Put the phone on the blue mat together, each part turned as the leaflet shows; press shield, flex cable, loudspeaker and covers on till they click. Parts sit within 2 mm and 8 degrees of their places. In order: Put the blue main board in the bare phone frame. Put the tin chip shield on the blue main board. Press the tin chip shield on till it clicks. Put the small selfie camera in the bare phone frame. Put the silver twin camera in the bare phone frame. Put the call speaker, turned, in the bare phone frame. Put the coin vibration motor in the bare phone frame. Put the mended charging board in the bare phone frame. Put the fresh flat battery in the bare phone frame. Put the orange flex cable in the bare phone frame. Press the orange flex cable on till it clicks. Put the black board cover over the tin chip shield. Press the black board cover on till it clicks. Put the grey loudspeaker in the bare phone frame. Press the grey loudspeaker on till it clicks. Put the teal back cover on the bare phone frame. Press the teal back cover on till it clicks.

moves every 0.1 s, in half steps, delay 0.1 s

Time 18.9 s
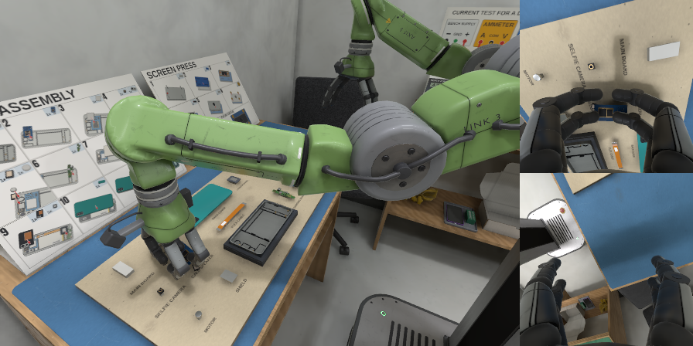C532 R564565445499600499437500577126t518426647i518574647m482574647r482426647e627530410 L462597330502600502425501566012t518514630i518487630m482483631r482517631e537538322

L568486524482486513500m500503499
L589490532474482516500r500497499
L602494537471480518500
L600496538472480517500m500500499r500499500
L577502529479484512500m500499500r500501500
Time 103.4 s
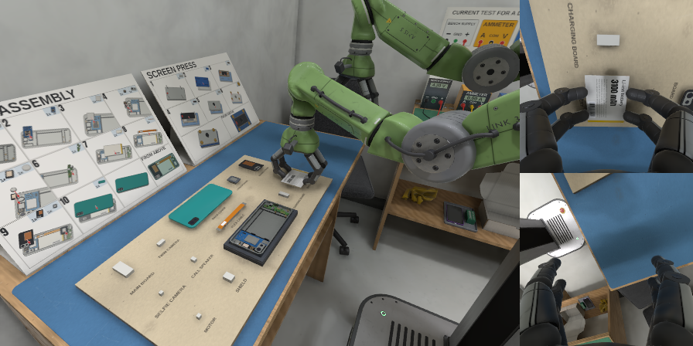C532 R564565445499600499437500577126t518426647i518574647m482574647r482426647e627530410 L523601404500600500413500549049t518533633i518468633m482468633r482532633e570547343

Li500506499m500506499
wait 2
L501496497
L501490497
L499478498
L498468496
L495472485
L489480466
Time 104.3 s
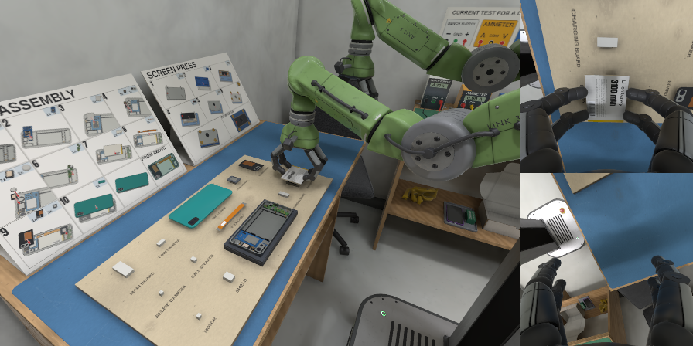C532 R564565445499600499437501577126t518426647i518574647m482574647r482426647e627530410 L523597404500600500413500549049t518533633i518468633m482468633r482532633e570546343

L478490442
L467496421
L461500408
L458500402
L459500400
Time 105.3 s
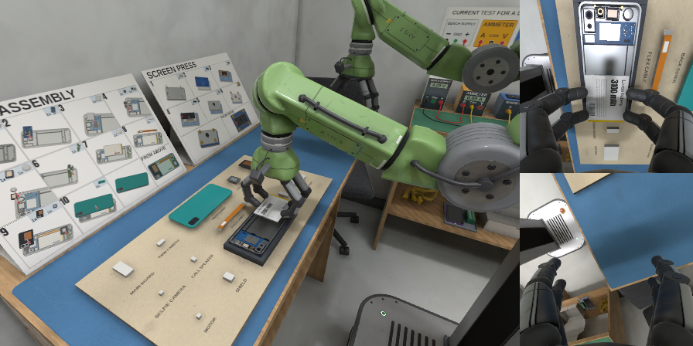C532 R564565445499600498437501577126t518426647i518574647m482574647r482426647e627530410 L505594362500600501413499549049t518533633i518468633m482468633r482532633e572546326

L493512479
L499508492
L501504497498500501500
hold
hold
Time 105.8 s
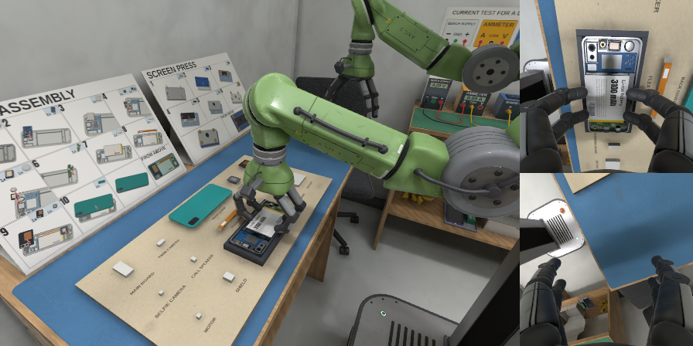C532 R564565445499600499437500577126t518426647i518574647m482574647r482426647e627530410 L502597356500600500413500549049t518533633i518468633m482468633r482532633e572547325

hold
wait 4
L502500499
L500502500501500497500
L499502498
L501502497
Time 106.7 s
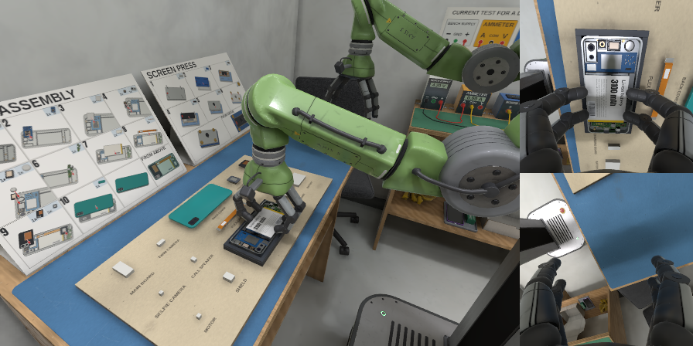C532 R564565445499600499437500577126t518426647i518574647m482574647r482426647e627530410 L502598356501600500413501549049t518533633i518468633m482468633r482532633e572547325

L502502499
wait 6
Lt500495498r500493498
hold
hold
Lt500498499i500503499m500503499r500497499
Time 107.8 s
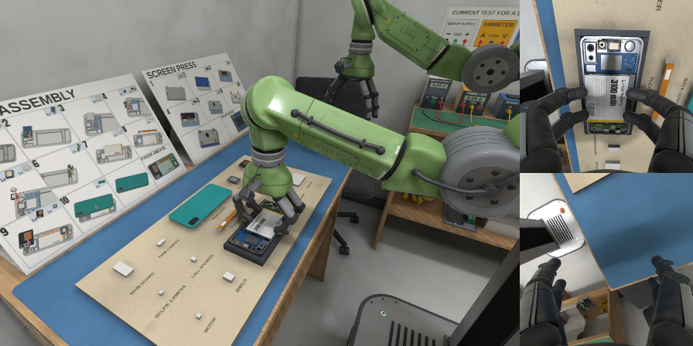C532 R564565445499600499437500577126t518426647i518574647m482574647r482426647e627530410 L502598356501600500413501549049t518533633i518467633m482467633r482532633e571547325

Lt500501500i500501500m500501500r500500501
Lt500501501i500499501m500499501r500501501
Lt500502502i500498502m500498502r500502502
Lt500501502i500498502m500499501
Lm500499501r500501501
Lt500500501
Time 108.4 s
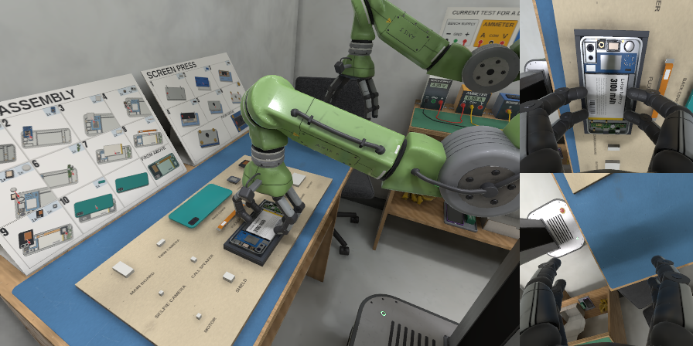C532 R564565445499600499437500577126t518426647i518574647m482574647r482426647e627530410 L502598356501600500413501549051t518534635i518467635m482467635r482534635e571547325

Li500498502
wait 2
L502496499i500497502
L502492499
L496486500498500501500i500497501
L487484501496500502500t500499497i500501496m500501496r500498496
L467486508489500505500t500492495i500507494m500507496r500493496
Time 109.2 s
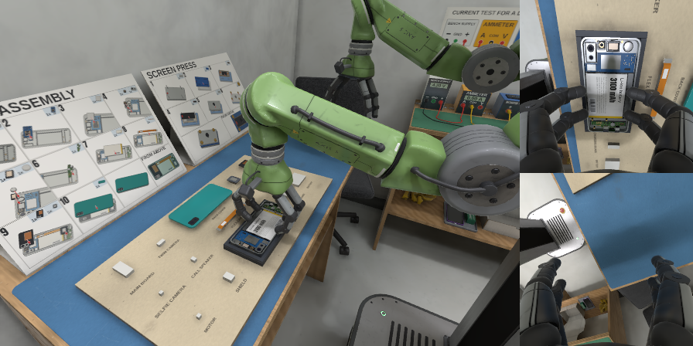C532 R564565445499600499437500577126t518426647i518574647m482574647r482426647e627530410 L502596356501600499413501549054t518534636i518465637m482466635r482534635e571546326

L445492514482500508500t500489496i500511495m500511497r500489497
L428496519478500510500i500511498m500510499r500490499
L424498521476500511500i500510499m500510499r500489499
L439502516480500509500t500496499i500512499m500511499r500489499
L460508509485502507500t500494500i500506500m500506500r500495500
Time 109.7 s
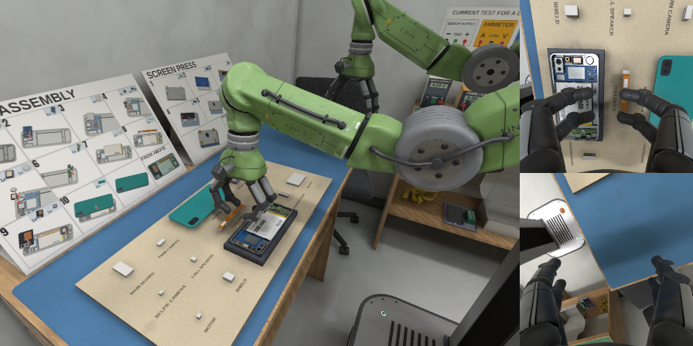C532 R564565445499600499437500577126t518426647i518574647m482574647r482426647e627530410 L486595360495598483413504548030t518524631i518477631m482478631r482522631e557542334

L482510504t500491500i500505500m500505500r500495500
L496506500499500503500t500500499i500504498m500504498r500496498
Lt500494495i500516491m500516491r500484491
L502500499t500498500i500501500m500501500r500499500
Lt500495499i500506498m500505498r500495498
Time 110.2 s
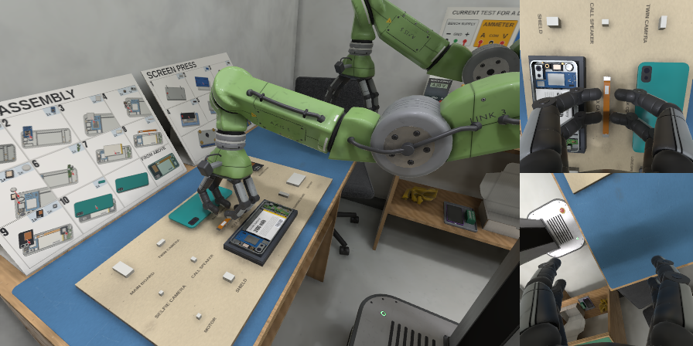C532 R564565445499600499437500577126t518426647i518574647m482574647r482426647e627530410 L480597361492597477413505549012t518517629i518489628m482490628r482510628e553540338

Lt500489495i500512493m500512493r500488493
Lt500500502i500495503m500495503r500505503
Lt500503503m500493504
Li500491505
hold
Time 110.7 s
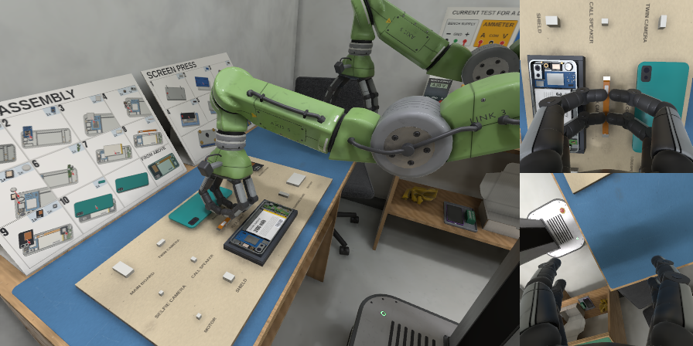C532 R564565445499600499437501577126t518426647i518574647m482574647r482426647e627530410 L480597361492597477413505549005t518512630i518491629m482490629r482510629e553540338

hold
L502502499
L502504499
L501506497
L501508497
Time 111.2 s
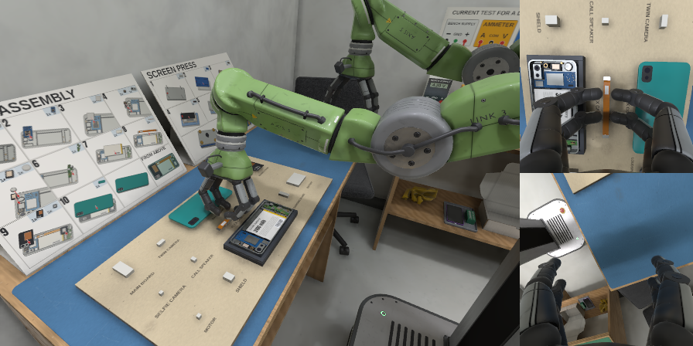C532 R564565445499600499437500577126t518426647i518574647m482574647r482426647e627530410 L480598361492597477413505549010t518513630i518487631m482487630r482513631e553540338

L504510498
L504510498
L502508499
hold
L502500499
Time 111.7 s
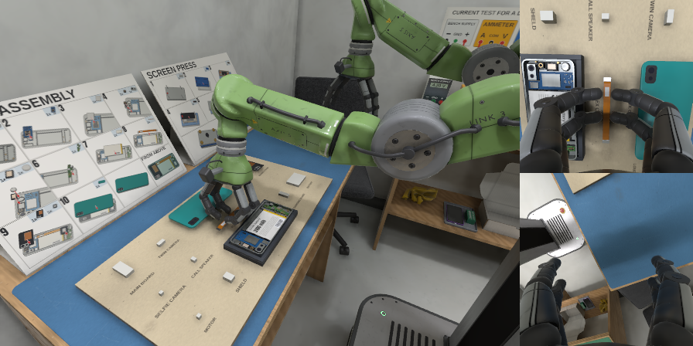C532 R564565445499600499437500577126t518426647i518574647m482574647r482426647e627530410 L481600361492597477413505549010t518513630i518487631m482487630r482513631e553541338

L502500499t500496500i500503500m500503500r500497500
Lt500494500i500505500m500505500r500495500
Li500505500r500495500
Lt500496500i500505500m500505500r500495500
Lt500497501i500505500m500500499r500500499
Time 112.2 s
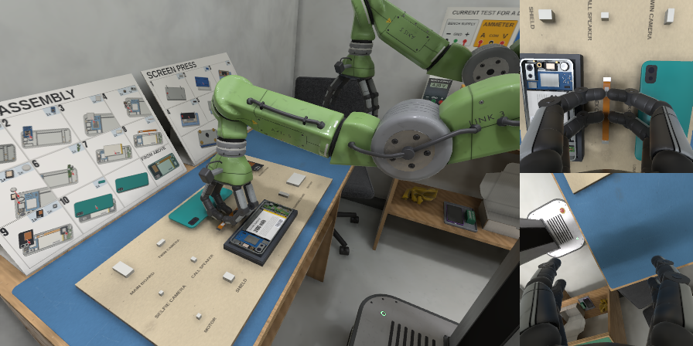C532 R564565445499600499437500577126t518426647i518574647m482574647r482426647e627530410 L480600361492597477413505549000t518508630i518492631m482490631r482510631e553541338

Lt500499500i500502500m500502499r500498499
Lt500500498i500503497m500505497r500495497
Lt500500498i500503497
Li500502498
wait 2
L502494499
L502488499
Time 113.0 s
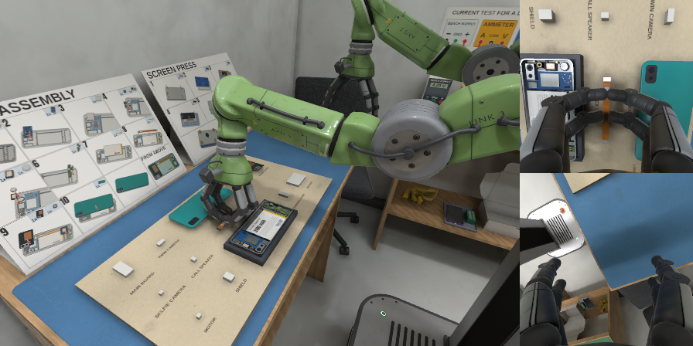C532 R564565445499600499437500577126t518426647i518574647m482574647r482426647e627530410 L481600361492597477413505549000t518507630i518494630m482490631r482510631e553541338

L504476498
L509470496
L528474490
L547482483
L557496481
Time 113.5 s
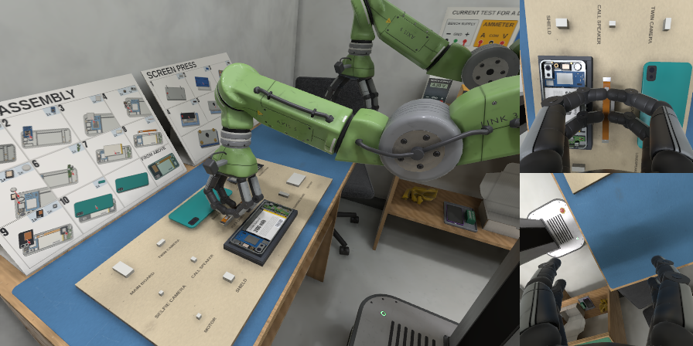C532 R564565445499600499437501577126t518426647i518574647m482574647r482426647e627530410 L484595359492597477413504549000t518507630i518494630m482490631r482510631e555541336

L557508481499498498500
L538512487
L515510495
Le504482498
Le500484500
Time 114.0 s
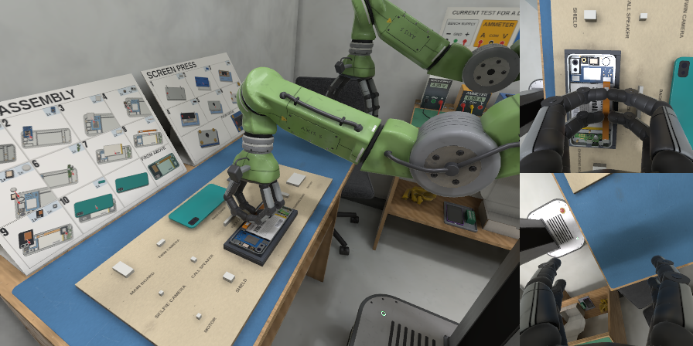C532 R564565445499600499437500577126t518426647i518574647m482574647r482426647e627530410 L494596356493597477412505548000t518507630i518494630m482490631r482510631e565544332

hold
hold
L504500498
hold
hold
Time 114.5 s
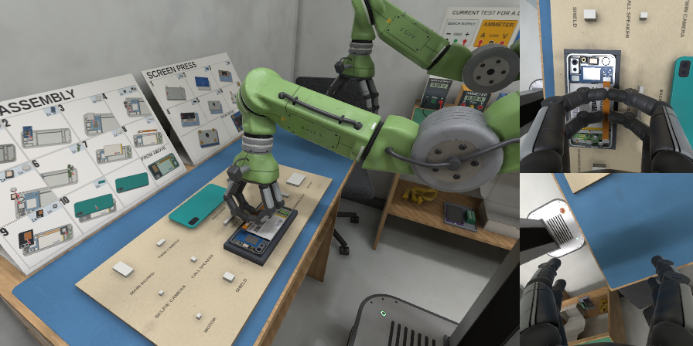C532 R564565445499600499437500577126t518426647i518574647m482574647r482426647e627530410 L494597356493597477412505548000t518507630i518494630m482490631r482510631e565542332

hold
L502500499
L504502498502500499500
L504502500
L504502500502502499500
L502502499
L502504499502500499500
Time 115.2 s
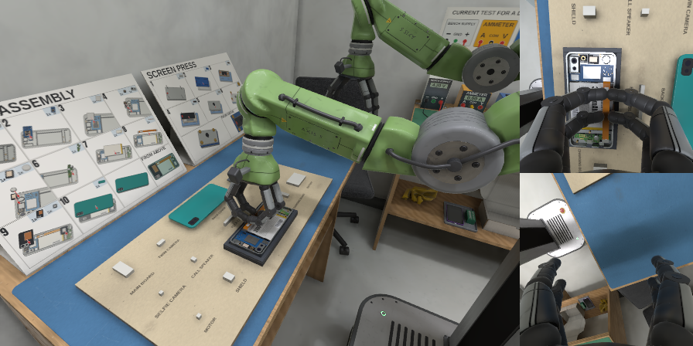C532 R564565445499600499437500577126t518426647i518574647m482574647r482426647e627530410 L494597357493597478413505549000t518507630i518494630m482490631r482510631e565542332

hold
hold
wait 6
L499498498
hold
hold
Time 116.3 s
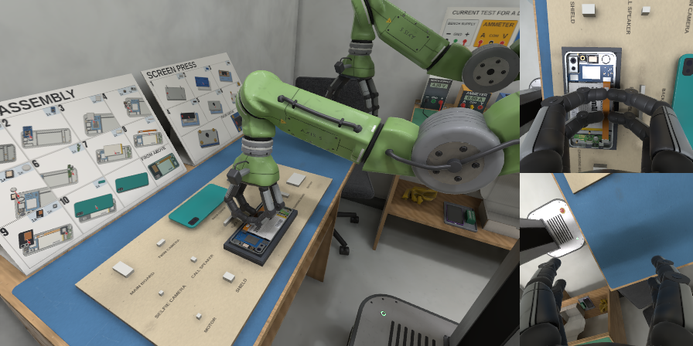C532 R564565445499600499437500577126t518426647i518574647m482574647r482426647e627530410 L494598356494597479413505548000t518507630i518494630m482490631r482510631e565543332

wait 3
Lt500500499i500501499m500504498r500496498
Lt500503501i500497500m500501499r500499499
Lt500506501i500493500m500497499r500503499
Lt500506501i500492501m500496500r500504500
Lm500496500r500504500
Lm500498500
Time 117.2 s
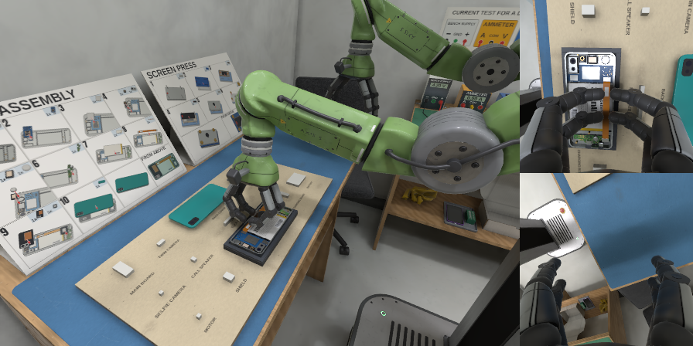C532 R564565445499600499437500577126t518426647i518574647m482574647r482426647e627530410 L494598356494597479413505548008t518513631i518488630m482488631r482512630e565543332

Li500499500
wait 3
L502496499
L502494499
L502494499
Lt500503500i500497500m500497500r500503500
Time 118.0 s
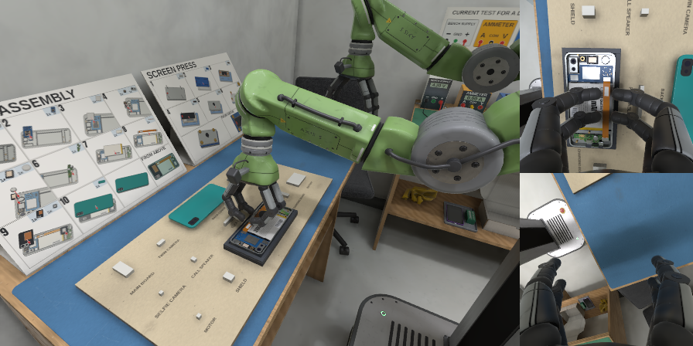C532 R564565445499600499437500577126t518426647i518574647m482574647r482426647e627530410 L494597356494597479413505549013t518514631i518486631m482486631r482514631e565542332

L502498499500504500500t500508500i500492500m500492500r500508500
L500500500500512500500t500513501i500487500m500487500r500513500
L497500503500532500500m500489500
L495498504501552502500
L494498507502572504500t500502500
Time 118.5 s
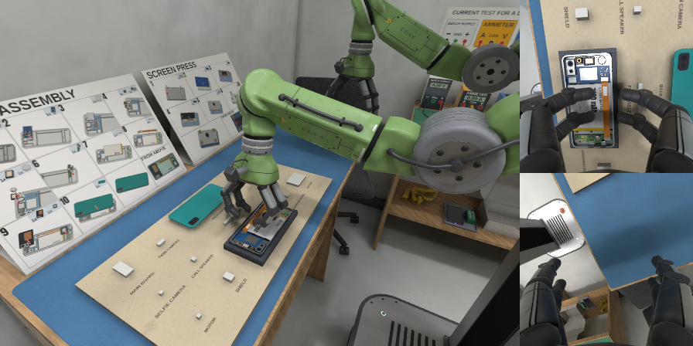C532 R564565445499600499437501577126t518426647i518574647m482574647r482426647e627530410 L494597357492597479419505558035t518526631i518475631m482475631r482525631e565542331

L495498509503586503500t500501499
L495498509503592501500t500500499
L496498511504592500500
L497498512504592500500
L499500512504590500500
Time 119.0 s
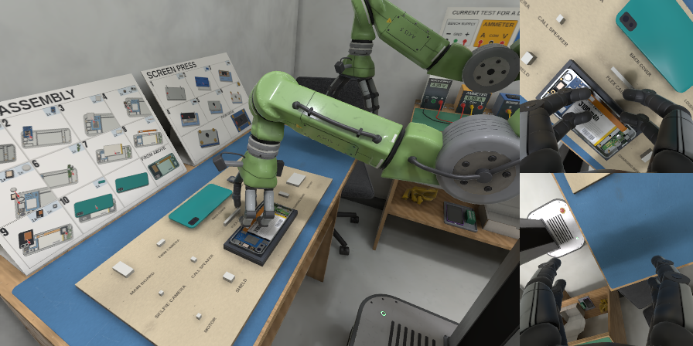C532 R564565445499600499437500577126t518426647i518574647m482574647r482426647e627530410 L491597360480598494483503598040t518528631i518472631m482472631r482528631e572544327

L501500508502578499500
L503498507502564499500
L502500504502542499500
L501500502503520501500
L503502501
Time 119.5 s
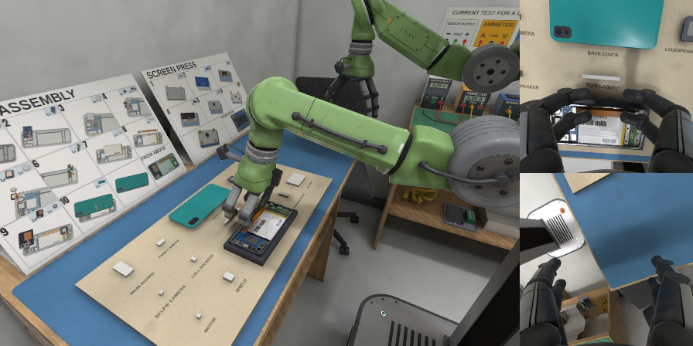C532 R564565445499600499437500577126t518426647i518574647m482574647r482426647e627530410 L491597363482598509546500589040t518528631i518472631m482472631r482528631e573543325

L504506498500502500500
L502506499
L500508500
L500512500
L500518500
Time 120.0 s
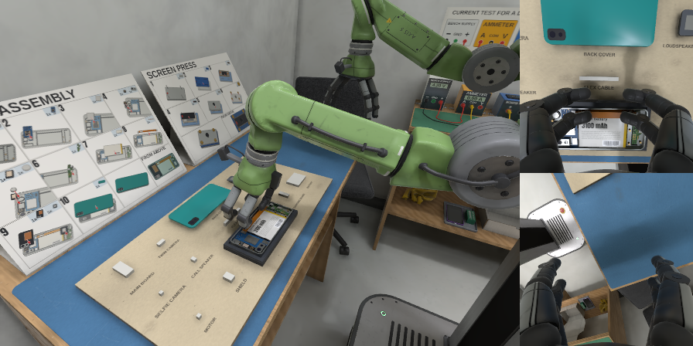C532 R564565445499600499437500577126t518426647i518574647m482574647r482426647e627530410 L491598363481598510549500587040t518528631i518472631m482472630r482528630e573543325

L500524500
L500530500m500500502
Lm500500503r500501503
Lm500500504r500501504
Lm500500505r500501505
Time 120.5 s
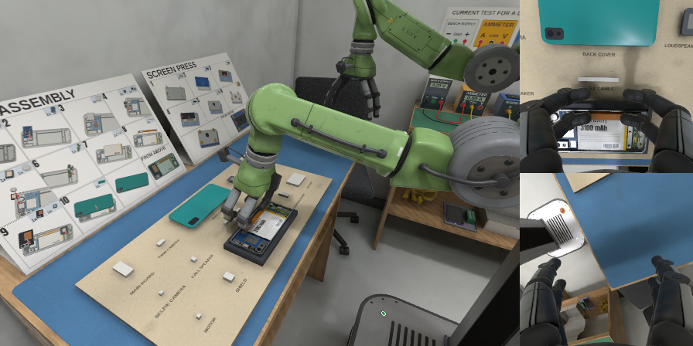C532 R565565445499600499437500577126t518426647i518574647m482574647r482426647e627530410 L491599363481598510549500587040t518528631i518472631m482472627r482528627e572544325

Lm500500506r500502506
L501516497
L501506497m500500506r500502506
L502500499m500499505r500502506
L502494499
